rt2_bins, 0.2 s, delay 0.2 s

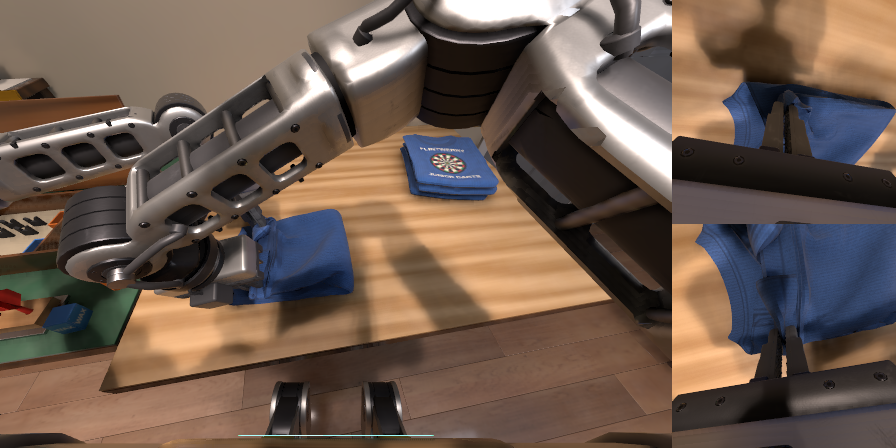R 288 138 863, 28 -16 -95, 15 -97 20, 7. L 421 158 862, 3 -20 -98, 15 -97 20, 4. Base. Head 0 49. Camera 118 0 1200, 66 0 -75, 0 -100 0

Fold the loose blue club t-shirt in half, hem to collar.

0 127 132 131 139 129 128 153 127 132 132 138 129 128 154 128 128 128 128 128
